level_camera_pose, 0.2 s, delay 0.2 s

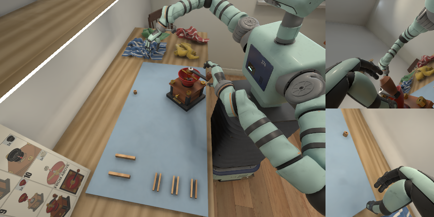R -53 480 874, 0 100 0, -94 0 -34, 29, tips 13 19 105, 20 60 105, 6 60 105. L 185 395 520, -21 65 73, 18 76 -63, 58, tips 13 -4 104, 20 -75 106, 5 -74 106. Camera 594, 0 76 66, 100 0 0
R487620468500600500406500466029t500500500i500500500m500500500 L546599380479565573518576437058t500500500i500500500m500500500

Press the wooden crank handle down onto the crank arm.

R487620469500600500406500466029 L546599380469542586514591461058
